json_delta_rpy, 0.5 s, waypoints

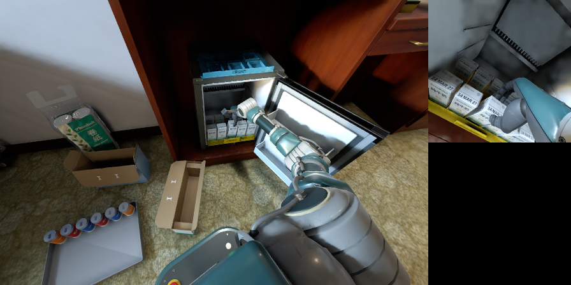R 605 -481 307, 5 0 -100, 92 -38 5, 33, tips 16 20 124, 24 68 125, 7 68 125, -10 43 56, -22 42 51. Base. Head -32 52. Camera 116 -44 939, 52 -32 -79, -53 -85 0

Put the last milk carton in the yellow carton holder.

{"arm": {"position": {"x": 1.8, "y": 5.6, "z": -2.5}, "rotation": {"roll": -1.9, "pitch": 0.7, "yaw": 0.0}, "grip": 0.19, "thumb": {"thumb_x": 2.7, "thumb_y": 32.1, "thumb_z": -10.1}, "index": {"index_x": -1.8, "index_y": -13.1, "index_z": -4.0}, "middle": {"middle_x": -1.0, "middle_y": -15.7, "middle_z": -6.6}, "ring": {"ring_x": -0.2, "ring_y": 0.3, "ring_z": -0.1}, "little": {"little_x": 0.4, "little_y": 0.0, "little_z": 0.0}}, "head": {"pan": 0.1, "tilt": 0.0}}
